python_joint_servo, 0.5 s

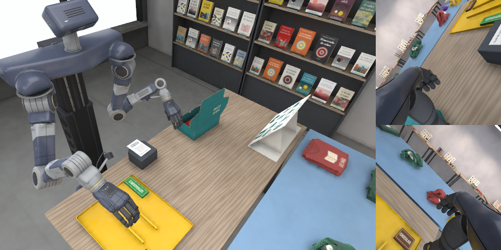R joints 35 45 -33 95 30 -76 -4, 614 -243 284, 29 2 -96, 93 22 28, 75, tips 15 0 125, 21 90 126, 4 89 126, -12 89 122, -28 91 109. L joints 37 -10 26 123 52 -97 -75, 305 347 137, 24 7 -97, -89 42 -19, 86, tips 15 14 122, 21 -88 125, 4 -86 126, -13 -87 121, -27 -90 109. Torso joints 649. Base. Camera 1010 -479 1088, -44 61 -66, 77 63 7
right.servo_j([0.612, 0.781, -0.574, 1.649, 0.528, -1.335, -0.064])
right.gripper.move(0.075)
right.move_thumb(0.015, 0.000, 0.125)
right.move_index(0.021, 0.090, 0.126)
right.move_middle(0.004, 0.089, 0.126)
right.move_ring(-0.012, 0.089, 0.122)
right.move_little(-0.028, 0.091, 0.109)
left.servo_j([0.651, -0.168, 0.462, 2.147, 0.911, -1.686, -1.314])
left.gripper.move(0.086)
left.move_thumb(0.015, 0.014, 0.122)
left.move_index(0.021, -0.088, 0.125)
left.move_middle(0.004, -0.086, 0.126)
left.move_ring(-0.013, -0.087, 0.121)
left.move_little(-0.027, -0.090, 0.109)
torso.move(0.649)
base.move(0.000, 0.000, 0.000)

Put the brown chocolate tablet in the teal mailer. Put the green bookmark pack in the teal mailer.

right.servo_j([0.534, 0.806, -0.609, 1.470, 0.393, -1.281, 0.010])
right.gripper.move(0.065)
right.move_thumb(0.015, 0.006, 0.125)
right.move_index(0.021, 0.086, 0.125)
right.move_middle(0.004, 0.087, 0.126)
right.move_ring(-0.013, 0.088, 0.122)
right.move_little(-0.028, 0.090, 0.109)
left.servo_j([0.479, -0.265, 0.225, 2.240, 0.860, -1.559, -1.199])
left.gripper.move(0.066)
left.move_thumb(0.015, -0.006, 0.125)
left.move_index(0.021, -0.085, 0.125)
left.move_middle(0.004, -0.086, 0.125)
left.move_ring(-0.013, -0.086, 0.121)
left.move_little(-0.027, -0.088, 0.109)
